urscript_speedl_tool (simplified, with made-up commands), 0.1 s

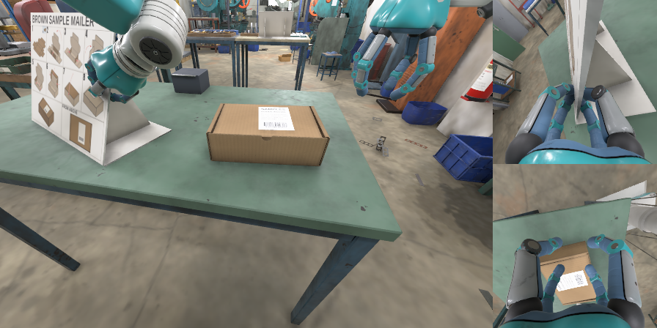R 225 98 326, 0 100 0, -90 0 -43, 53, tips 0 -33 123, 33 0 123, 0 33 123, -33 0 123. L -299 124 389, -83 46 32, 27 -17 95, 0, tips 0 7 123, 8 0 123, 0 -7 123, -9 0 122. Base. Head 0 40. Camera 268, 0 64 77, 100 0 0

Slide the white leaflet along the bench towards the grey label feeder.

right: speedl(in_tool([0.000, 0.000, 0.000, 0.00, 0.00, 0.00]), a=5)
right: rq_move(148)
right: set_thumb([0.000, 0.000, 0.000])
right: set_index([0.000, 0.000, 0.000])
right: set_middle([0.000, 0.000, 0.000])
right: set_ring([0.000, 0.000, 0.000])
left: speedl(in_tool([-0.005, -0.002, -0.004, 0.00, 0.00, 0.00]), a=5)
left: rq_move(255)
left: set_thumb([0.000, 0.000, 0.000])
left: set_index([0.000, 0.000, 0.000])
left: set_middle([0.000, 0.000, 0.000])
left: set_ring([0.000, 0.000, 0.000])
set_base([0.000, 0.000, 0.00])
set_head([0.00, 0.00])
